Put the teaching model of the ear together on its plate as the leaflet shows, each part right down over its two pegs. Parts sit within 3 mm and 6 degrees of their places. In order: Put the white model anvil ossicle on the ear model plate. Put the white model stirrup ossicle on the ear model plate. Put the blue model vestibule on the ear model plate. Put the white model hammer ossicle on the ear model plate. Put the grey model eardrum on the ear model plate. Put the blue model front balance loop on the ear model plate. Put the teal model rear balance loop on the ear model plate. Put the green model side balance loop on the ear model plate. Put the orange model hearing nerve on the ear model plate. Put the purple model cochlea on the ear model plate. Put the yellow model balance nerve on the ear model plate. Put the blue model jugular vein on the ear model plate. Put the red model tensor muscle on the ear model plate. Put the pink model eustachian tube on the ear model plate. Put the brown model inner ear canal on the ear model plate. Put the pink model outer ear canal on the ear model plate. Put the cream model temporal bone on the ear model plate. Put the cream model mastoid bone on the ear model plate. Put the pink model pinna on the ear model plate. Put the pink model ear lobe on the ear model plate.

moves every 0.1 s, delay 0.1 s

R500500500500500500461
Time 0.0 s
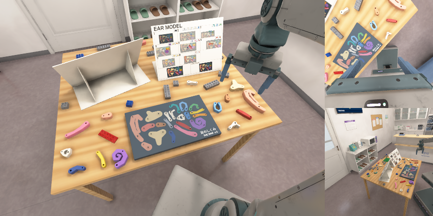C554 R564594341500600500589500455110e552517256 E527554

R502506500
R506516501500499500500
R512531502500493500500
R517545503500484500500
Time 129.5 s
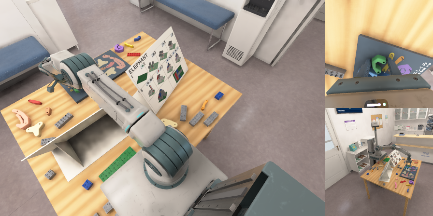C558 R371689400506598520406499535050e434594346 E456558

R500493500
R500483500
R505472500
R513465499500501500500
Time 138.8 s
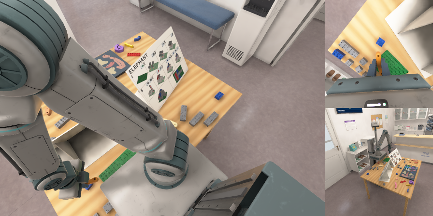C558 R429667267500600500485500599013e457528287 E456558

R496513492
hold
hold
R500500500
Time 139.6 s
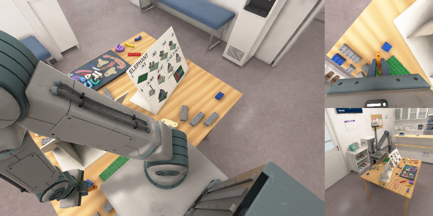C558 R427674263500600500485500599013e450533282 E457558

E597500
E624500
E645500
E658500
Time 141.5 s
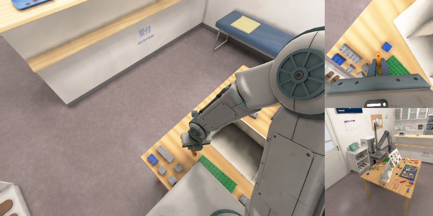C558 R533674308500600500599500513013e552533284 E548558

B495500491
B492500485
B489500480
B486500475
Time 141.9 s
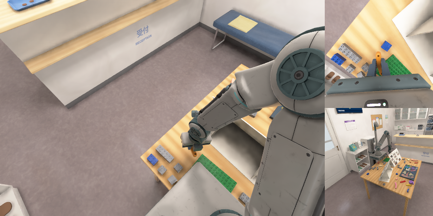C558 R533674308500600500599500513013e552533284 E548558

B483500470
B481501466
B478501461
R501500499 B475501457
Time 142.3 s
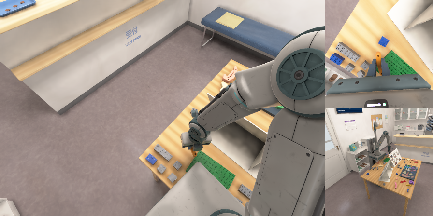C558 R533674308500600500599500513013e552533284 E548558

B473501453
B471501448
B468502444
B466502440
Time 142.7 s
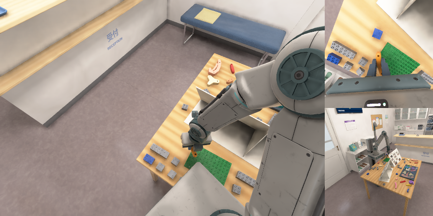C558 R533674308500600500599500513013e552533284 E548558

R500499500 B464502437
B462502435
B460503430
B459503427
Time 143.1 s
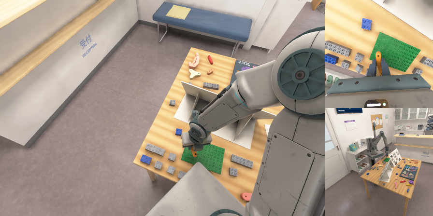C558 R533674308500600500599500513013e552533284 E548558

B457503425
B456503424
R500500500 B454504420
B453504418
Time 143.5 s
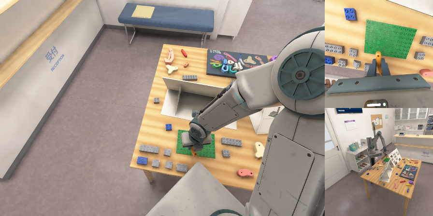C558 R533674308500600500599500513013e552533284 E548558

B452504418
B452504418
B452504415
R500500500500501500500 B451505414
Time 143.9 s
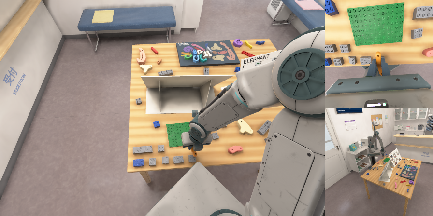C558 R534674308500600500599500513013e552533284 E548558

B450505414
B450505416
B451505417
B452505417
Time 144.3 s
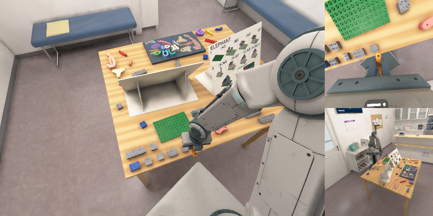C558 R533674308500600500599500512013e552533285 E548558

B452505418
B452505419
B453504420
B454504422
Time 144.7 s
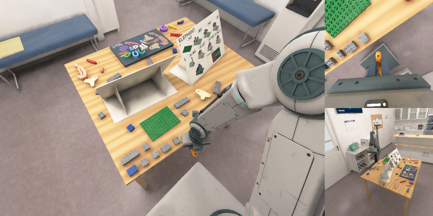C558 R533674308500600500599500512013e552533284 E548558

B455504424
B457504425
B459504429
B460504432
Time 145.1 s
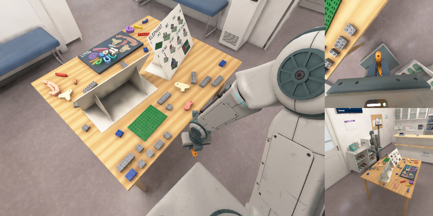C558 R534674308500600500599500512013e552533285 E548558

B461503436
B463503441
B466503444
R500500500 B468503447
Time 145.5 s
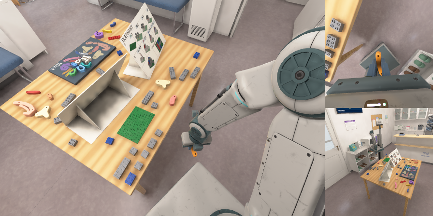C558 R533674308500600500599500512013e552533285 E548558

B470502453
B472502459
B475502462
B477502466
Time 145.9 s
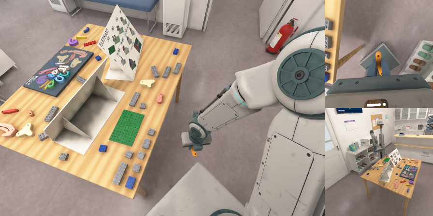C558 R533674308500600500599500512013e552533284 E548558

R500500500 B480501471
R499500500500499500500 B483501476
B486501479
B488501482
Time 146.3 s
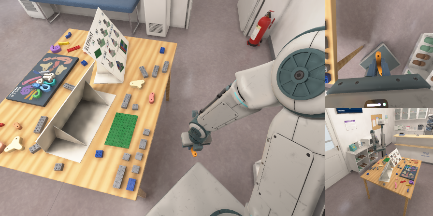C558 R533674308500600500599500513013e552533285 E548558

B490501486
B493501490
B497501494
hold
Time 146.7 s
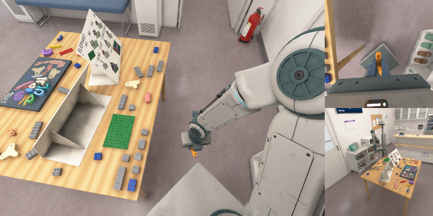C558 R533674308500600500599500513013e552533285 E548558

hold
B499500500
B497500498
B494500497
